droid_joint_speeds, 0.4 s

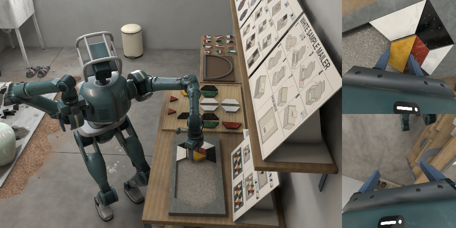R joints -6 137 44 97 -36 107 -142, 320 -266 1161, 0 0 -100, 0 100 0, 110. L joints 108 33 -111 74 108 -84 59, 560 215 879, 1 0 -100, -38 93 0, 48. Torso joints 255. Base. Camera 1554 -581 2130, -66 44 -61, 57 82 -3

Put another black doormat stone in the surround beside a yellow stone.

[0.00, 0.00, 0.00, 0.00, 0.00, 0.00, 0.00, 0.00, 0.00, 0.00, 0.00, 0.01, 0.00, 0.00, 0.01, 0.42, 0.000, 0.000, 0.000, 0.000]
